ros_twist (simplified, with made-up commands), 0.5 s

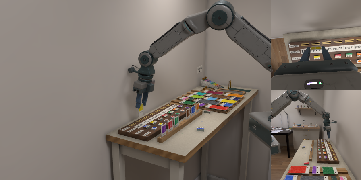R 626 -266 83, 15 -12 -98, -64 -76 0, 39. Base. Camera 756 1027 491, -8 -96 -25, -100 9 -2

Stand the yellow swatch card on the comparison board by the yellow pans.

twist: {linear: {x: 0.007, y: -0.003, z: -0.030}, angular: {x: 0.00, y: 0.00, z: 0.00}}
gripper: {position: 0.035}
cmd_vel: {linear: {x: 0.000, y: 0.000}, angular: {z: 0.000}}
